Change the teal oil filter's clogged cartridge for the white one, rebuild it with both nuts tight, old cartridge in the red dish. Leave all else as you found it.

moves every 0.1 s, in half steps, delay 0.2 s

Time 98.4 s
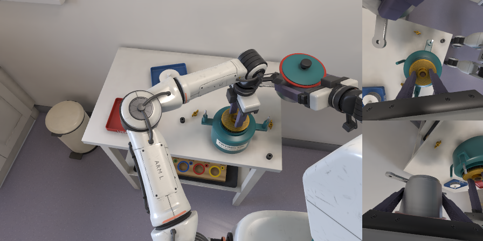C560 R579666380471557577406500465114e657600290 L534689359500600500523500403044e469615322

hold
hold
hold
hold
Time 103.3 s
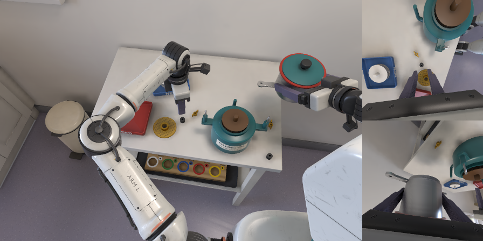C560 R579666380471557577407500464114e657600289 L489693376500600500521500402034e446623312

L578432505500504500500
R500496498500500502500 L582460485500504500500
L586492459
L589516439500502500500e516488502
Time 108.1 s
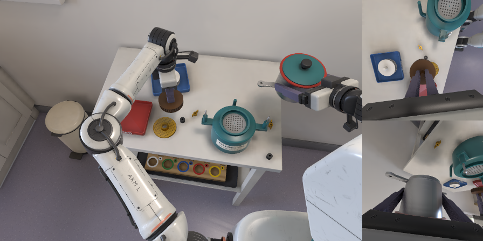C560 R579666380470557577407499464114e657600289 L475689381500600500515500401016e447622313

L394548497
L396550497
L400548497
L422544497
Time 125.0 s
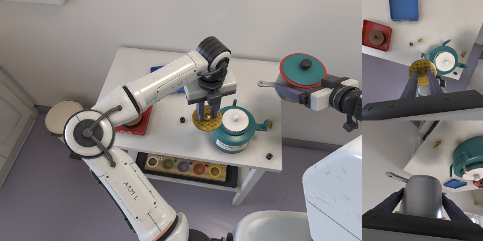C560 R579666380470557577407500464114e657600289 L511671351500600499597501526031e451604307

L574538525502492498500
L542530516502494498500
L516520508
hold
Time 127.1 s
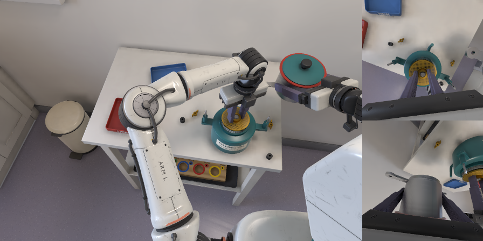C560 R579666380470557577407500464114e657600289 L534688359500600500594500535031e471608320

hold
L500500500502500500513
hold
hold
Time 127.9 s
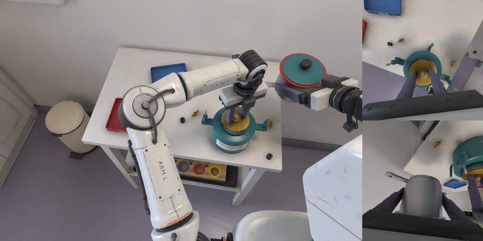C560 R579666380470557577407499464114e657600289 L534689359500600501594500535044e471608320

L500490500
L498478502500502500486
L494456518500516500500
L490434540500532500500
L485420558500544500500
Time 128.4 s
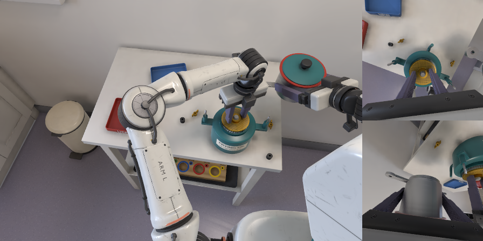C560 R579666380470557577407499464114e657600289 L534687359500600501594500534044e470607319

L481418570500554502500
L473436568500560502500
L465466554500564500500
R492498496 L452512533500564500500
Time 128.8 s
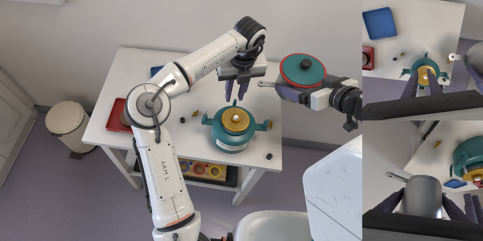C560 R579666380470557577407500464114e657600289 L531670371500600500600500503030e475606320

R482496492500500500500 L436556511502562500500
R454498479498500500500 L428584497502562500500e430534491
R420496467498500500500 L426592493502562500500e430536487
R400498459496500500500 L426592493500562500500
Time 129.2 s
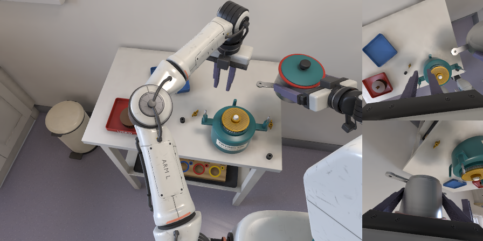C560 R578666380470557577407499464114e656600290 L520672379500600500590500456030e472611322

R392500455 L426592493500562500500
R390506455496498502500e412486531 L428592495500562500500
R390510455496498502500e408488527 L430590493500562502500
R402512459496498502500e414498523 L434582493500556502500
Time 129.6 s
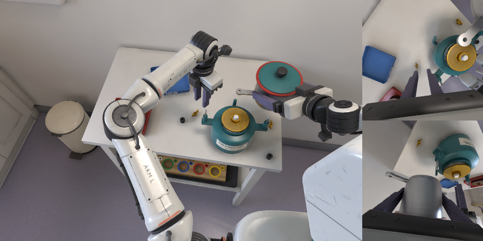C560 R558666372471559575406499465114e642596297 L504692378500600500560500420030e457620319

R418518463e428506519 L444570495500548500500
R448516477e450508511 L464546498500532500500
R478514490 L484520498500514500500
R496506498500500502500 L496504500
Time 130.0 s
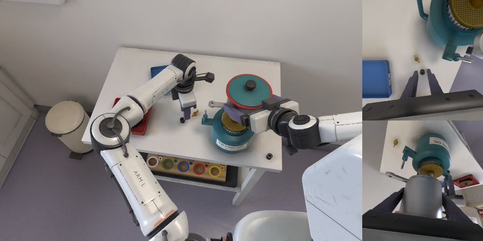C560 R536670363470561573407497464114e623595303 L490711377500600500522500402030e449629316

hold
R500498498
hold
hold
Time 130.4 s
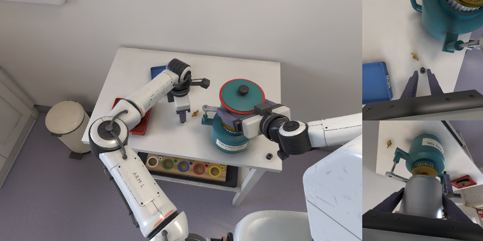C560 R533672362469561573407496464114e620597304 L487714377500600500515500401030e448631315

R502496500500500500500
hold
L502498498
hold
hold
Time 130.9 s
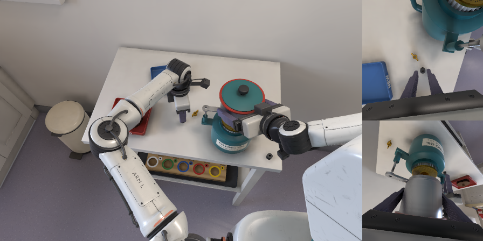C560 R533672362469562572407496464114e620597304 L487714377500600500516500401030e448631315

R500498498
R500502498
R500506500
R500508500
R500508500
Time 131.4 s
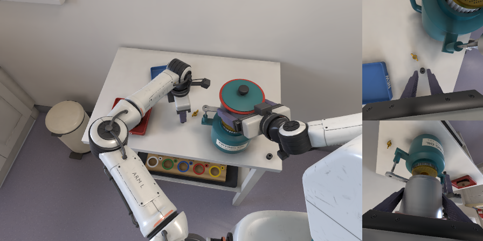C560 R533672362469562573407496464114e620597304 L488713377500600500516500401030e448630315

R500508500500500498500
R500508500
R500506500
R502506500
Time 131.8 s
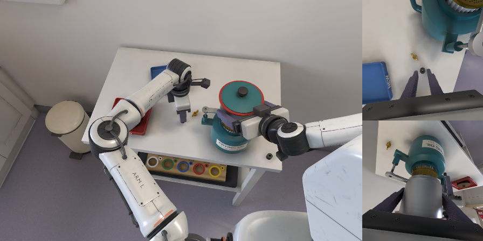C560 R533675362470562573407496464114e619598305 L488713377500600500516500401030e448630315

R502508502
R500508502500500502500
R500506502
R500506502502500500500
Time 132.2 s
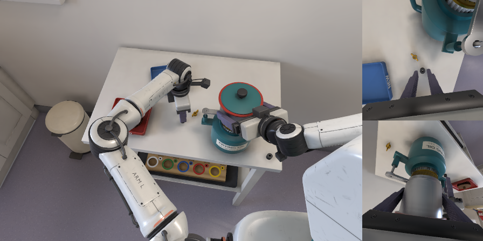C560 R533677362470562572407497464114e619599306 L488713377500600500516500401030e448630315

R500508500504500498500
R500508500506500498500
R500506498508500500500
R500506498508500500500
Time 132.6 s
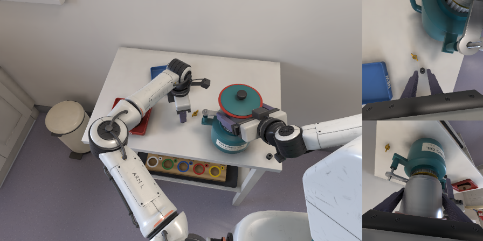C560 R533679362470562573407497464114e618601306 L488713377500600500516500401030e448630315

R500506498506500500500
R500508498504500500500
R500508496
R500508496502500500500
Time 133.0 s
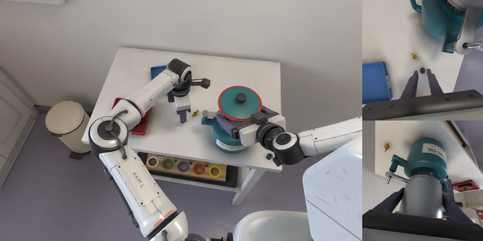C560 R533681362470558576407499464114e617603308 L488713377500600500516500401030e448630315

R500508498
R500504500502500498500
hold
hold
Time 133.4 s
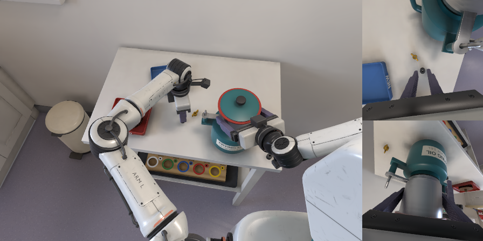C560 R533683362470557577407500464114e616604309 L488713377500600500516500401030e448630315

R500502500500500500514
hold
hold
hold
R502498494
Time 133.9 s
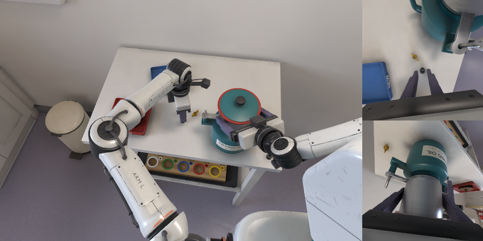C560 R533683362470557577407500464122e616604309 L488713377500600500516500401030e448630315

R508488480
R516472462
R525456438
R529452422494504498460
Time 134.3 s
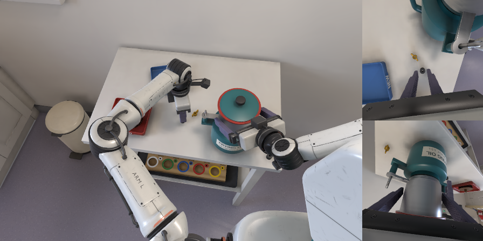C560 R533683360470557577407500464128e617603308 L488713377500600500516500401030e448630315

R527470412480510494460e506446462
R533506420466516488460
R547552449452522483500
R560588475440528485460
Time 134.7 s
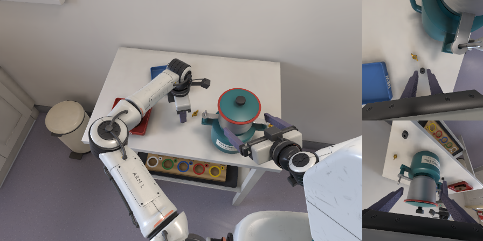C560 R539674344474562574406499467128e621593301 L488713377500600500516500401030e448630315

R568608491434530487460
R572612499434528491460
R572610501436528495467
R564598501444526497500
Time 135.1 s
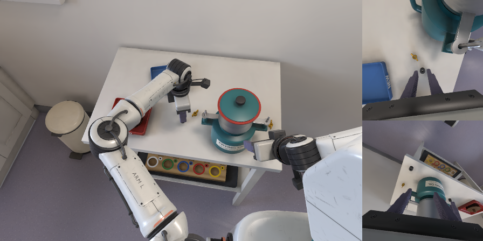C560 R551691336494589545401500486063e624599304 L488713377500600500516500401030e448630315

R548572499458518500500
R528542498474512500500
R512518498
hold
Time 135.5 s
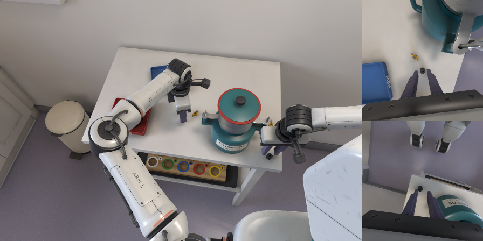C560 R564710337500600508400499504030e632617311 L488713377500600500516500401030e448630315

R500498502500500500500
hold
hold
R500508500 L500508500
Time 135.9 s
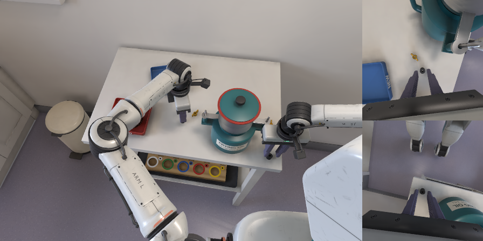C560 R566714336500600500400500507030e632619312 L488713377500600500516500401030e448630315

R500516500 L500516500
R500526500 L498528500502502500500
R500534502 L498534500
R500530500 L500530500500500500500
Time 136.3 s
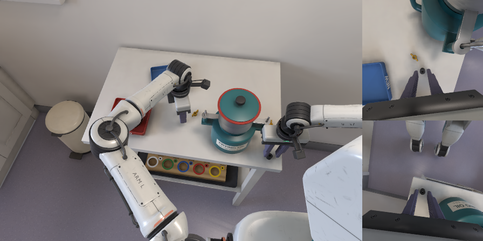C560 R566715336500600500400500507030e632620312 L488715377500600500516500401030e448631315

R500520500 L500520500
L500508500
R498502500502500500500 L500502500
R500500500502500500470 L500500500500500500470
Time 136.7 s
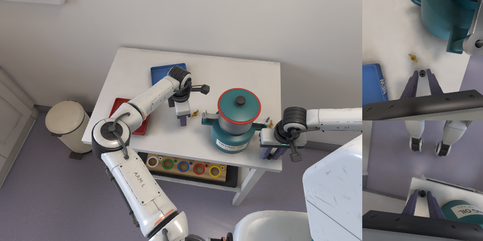C560 R566721336500600500400500507030e631624313 L487721377500600500515500401030e448634316

Re494492500
hold
hold
R500500500
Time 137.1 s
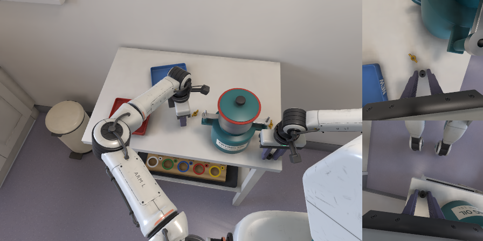C560 R566722336500600500400500507030e631623313 L487721377500600500515500401030e448634316

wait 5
L498502500
hold
hold
hold
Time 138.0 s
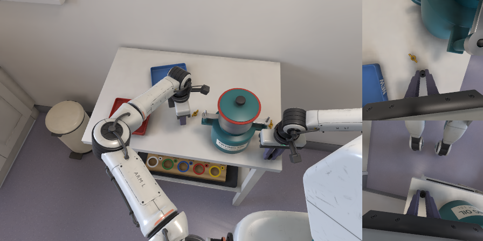C560 R566722336500600500400500507017e631623313 L487721377500600500515500401018e448634316

R500486504500508500500 L502488498
R502466508500518500500 L506468496
R506434514498538500500 L514434492500500498500
R508408522498556500500 L520408488
R510394526498566500500 L524394486500500498500
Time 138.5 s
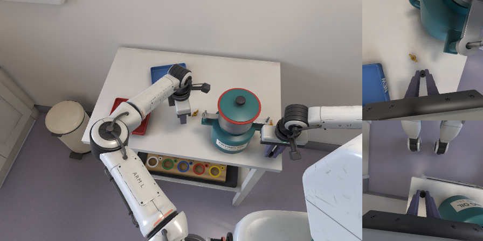C560 R567716338500600500402500518017e631621313 L488717376500600500515500401018e448632315

R510392528498570502500e506444476 L526390482e504452490
R510390530500572502500e502444474 L524390482498500498500e506450490
R508392530500572502500e494448476 L526392482498500498500e510454492
R494408532500570502500 L536408476
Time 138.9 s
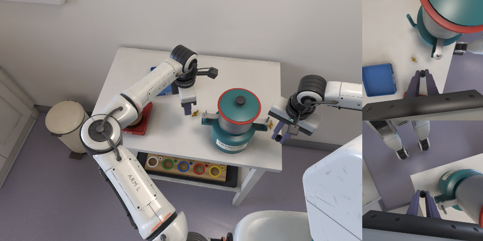C560 R569693344499600499423499564017e633610308 L493693373502600501515500401018e447623313

R476430536500568502500 L548430471500500498500
R456466538500560500500 L552466467
R446496533500550500500 L550496467498500498500
R460512522500530500500 L532512478
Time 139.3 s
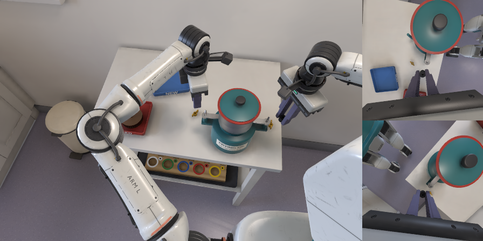C560 R566674351497600500466499594017e629601305 L502675367503600501515500401018e449615312

R484514510502510502500 L514512492
R498510502502502502500 L504508498
hold
R500500500
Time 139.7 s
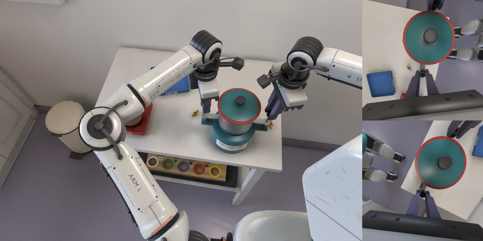C560 R559677355497600501484499599017e619602307 L508677363503600499515499401018e450614312

hold
R500500500
R500504502 L500504502
R500510502 L500508504
R502512502 L500510502
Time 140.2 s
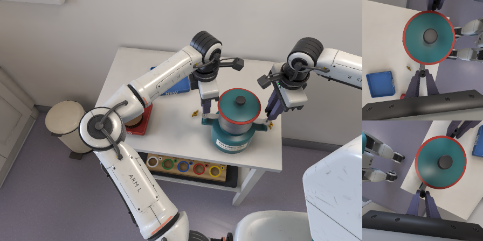C560 R559677355497600501484499599017e619602307 L508677363504600500515499401018e450614312

R502512500 L500512500
R500510500 L500512500
R500510500 L500512500
R500512500 L498514500
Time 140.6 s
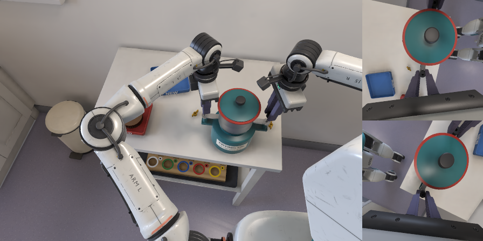C560 R559679355497600501484499599017e620603308 L508679363504600500515499401018e450615313

R502512500 L496512500
R502510500 L496510502
R502512500 L496512502
R500512500 L496514502
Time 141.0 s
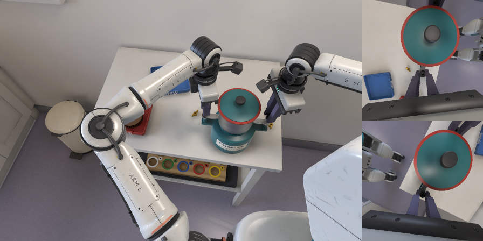C560 R560681355497600501484499599017e620604308 L508681363504600499515499401018e450616313

R500512502500500498500 L496514502502498502500
R500512502500500496500 L496514502502498504500
R498512500498500494500 L498512502500500506500
R498510500e482498500 L500512502500500506500
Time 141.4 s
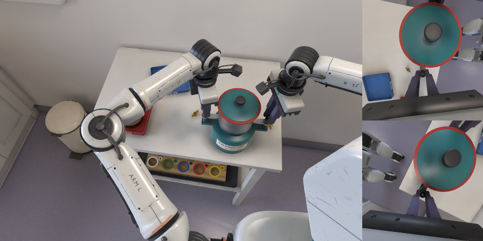C560 R560684355497600501484498599017e620605309 L508684363504600500515499401018e450617313

R498510502500500498500e488498500 L500512502e506494502
R498508502 L498510502502500502500
hold
R500504500 L500504502
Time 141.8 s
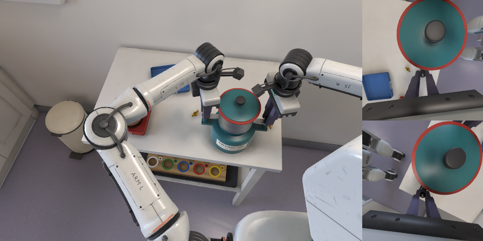C560 R559686355500600500484500599017e617605309 L508686363501600500516500401018e451617314

hold
hold
R500500502500500500512 L500500502500500500512
hold
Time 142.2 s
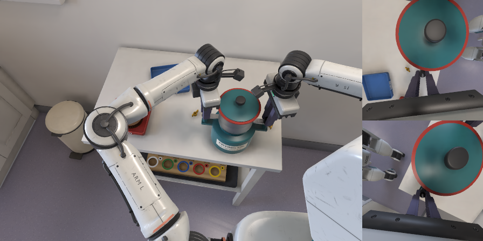C560 R559687355500600501484500599017e617606309 L508687363500600500516500401018e451617314

hold
hold
hold
R500488498 L500490498
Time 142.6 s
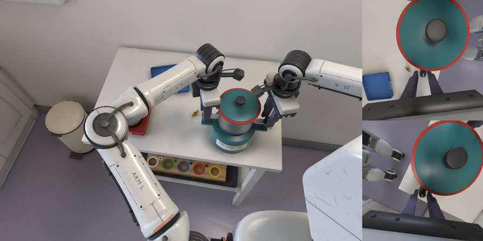C560 R559687355500600500484500599029e617606309 L508687363500600500516500401030e451617314

R500474498 L500474498
R500450502500492500500 L500448500500496500500
R504432504500478500494 L500426502500488500494
R520438520500460500500 L494422516500480500500
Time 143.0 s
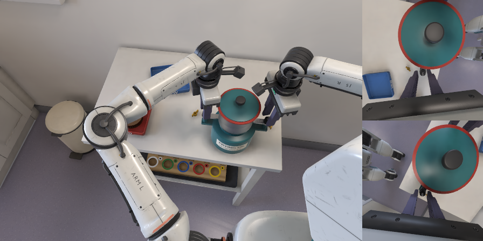C560 R559684355500600501484500599029e617605309 L508684363500600501516500401030e451616314

R538460536500446500500 L486432534500472500500
R544510542498438500500 L479474556500466500500
R538558540500434500500 L475522566500464500500
R528594530500434498500e516550520 L477568554500464500500
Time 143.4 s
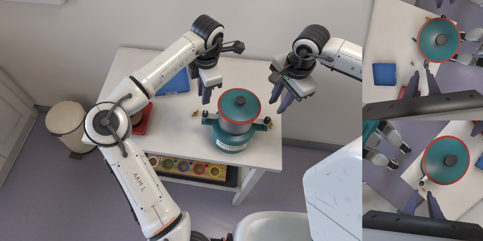C560 R565672361500600501452499588029e619603308 L506667369501600501533501406024e454610313

R520608520500434498500e512552518 L486598536500466502500
R516614514502434500500 L490612524500466502500
R516614514502434500500 L492614522502466500500e500540514
R512598514500444500500 L492614520502466500500e502540512
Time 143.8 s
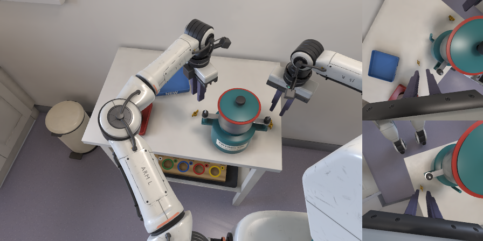C560 R571693366500600500415500553023e622614312 L502684379500600500557500418024e458616318

R508576510500456500500 L494610518502466500500e508542514
R506546506502472500500 L494586516502474500500
R502518502 L496556512502484498500
R500502500500498500500 L498528504500492498500
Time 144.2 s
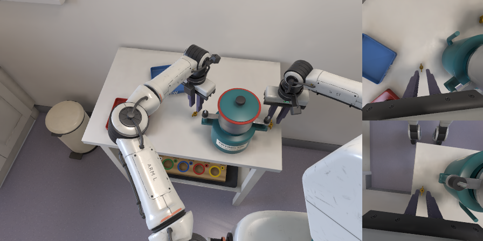C560 R573713369500600500402500517023e623627316 L501708383500600500576500435024e460625321

R500498500 L500508502500496500500
L502500500
hold
R500500500
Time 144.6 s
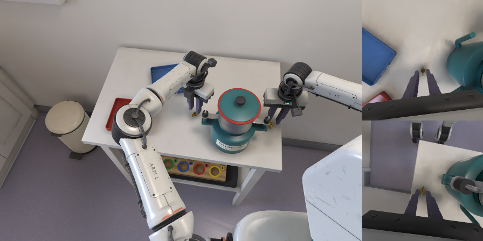C560 R573714369500600500401500515023e624628316 L500714384500600500580500440024e461629322

R500506500 L500506500500502500500
R500514500500502500500 L500514500
R500526500500504500500 L500526500500502500500
R500534498500506500500 L500534500
